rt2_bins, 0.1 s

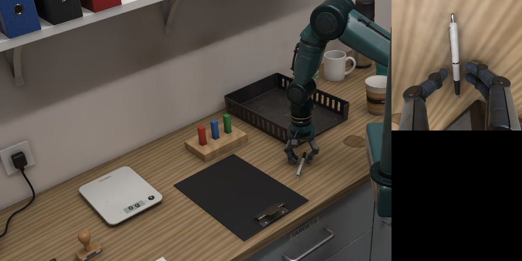R 311 339 879, 0 0 -100, 19 98 0, 22, tips 0 -19 123, 10 17 123, -10 18 123. Camera -970 339 1769, 83 20 -51, 17 -98 -11

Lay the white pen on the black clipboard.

0 128 128 126 128 128 128 202 128 128 128 128 128 128 128 128 128
